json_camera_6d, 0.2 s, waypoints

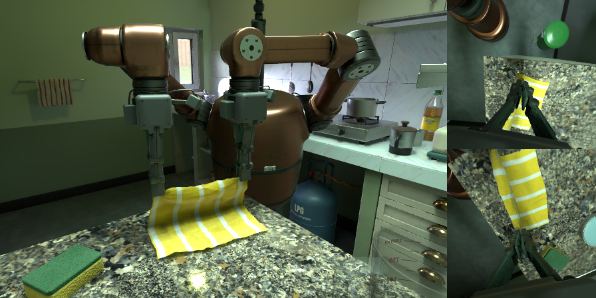R -134 75 550, 1 97 23, 37 21 -90, 2. L 46 52 625, 1 96 29, 42 25 -87, 3. Camera 1236, -1 -96 -28
{"right": {"position": [-0.134, 0.075, 0.550], "rotation": [0.929, -0.092, 0.359, 0.371, 0.210, -0.905], "gripper": 0.002}, "left": {"position": [0.046, 0.052, 0.625], "rotation": [0.906, -0.130, 0.402, 0.422, 0.255, -0.870], "gripper": 0.003}}

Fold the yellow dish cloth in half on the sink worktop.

{"right": {"position": [-0.128, 0.091, 0.532], "rotation": [0.927, -0.072, 0.367, 0.374, 0.154, -0.914], "gripper": 0.005}, "left": {"position": [0.051, 0.069, 0.605], "rotation": [0.913, -0.126, 0.388, 0.407, 0.256, -0.877], "gripper": 0.006}}
